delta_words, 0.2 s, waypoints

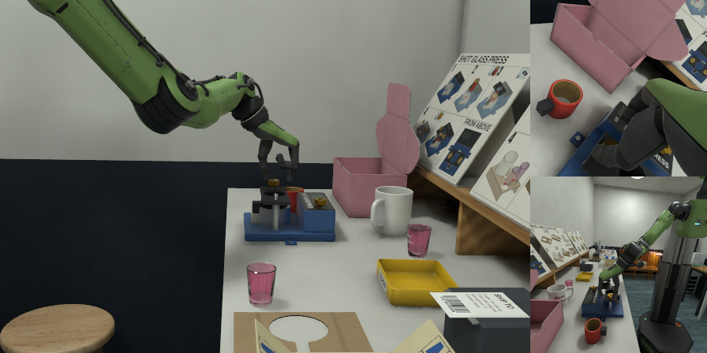R 40 275 1296, 2 100 0, 97 -2 24, 19, tips 30 23 124, 16 70 125, 7 43 74, -10 40 66. Base. Camera 383, 0 21 98, 100 -2 0

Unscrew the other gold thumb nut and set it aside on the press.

R left 12 down 3 near 4 tipleft 1 close 3t477503499m499500500 B500500498
